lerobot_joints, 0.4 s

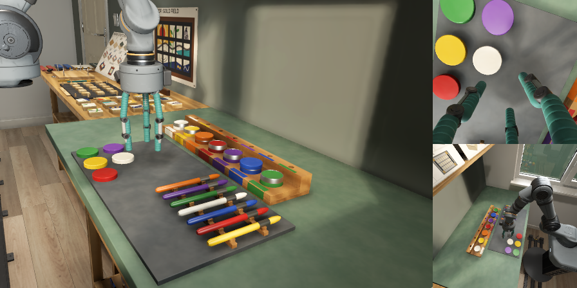R joints 8 -17 25 133 -6 24 34, 491 23 862, 2 0 -100, 52 85 2, 67. Torso joints 736. Base. Camera 183 -732 1158, 54 77 -34, 83 -56 5
{"j1.pos": 7.7, "j2.pos": -16.7, "j3.pos": 24.6, "j4.pos": 133.3, "j5.pos": -5.9, "j6.pos": 24.0, "j7.pos": 34.3, "grip.pos": 52, "t1.pos": 736.4, "forward.pos": 0.0, "left.pos": 0.0, "turn_left.pos": 0.0}

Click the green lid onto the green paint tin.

{"j1.pos": 0.6, "j2.pos": -22.0, "j3.pos": 20.1, "j4.pos": 145.7, "j5.pos": -4.7, "j6.pos": 14.9, "j7.pos": 50.1, "grip.pos": 52, "t1.pos": 735.9, "forward.pos": 0.0, "left.pos": 0.0, "turn_left.pos": 0.0}
